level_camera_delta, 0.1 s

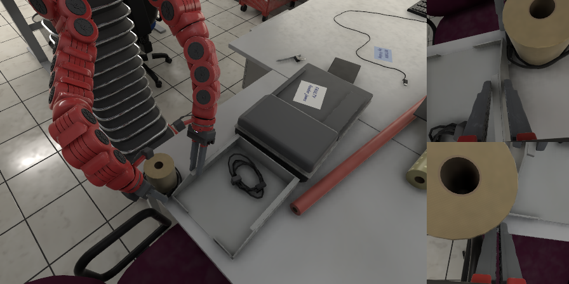R -137 702 317, 41 91 9, 73 -26 -64, 3. L -38 666 396, -14 85 -51, -69 29 67, 19. Camera 730, 2 80 60, 100 -2 0

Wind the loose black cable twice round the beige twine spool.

R502501502500500500497 L498501501500500500494
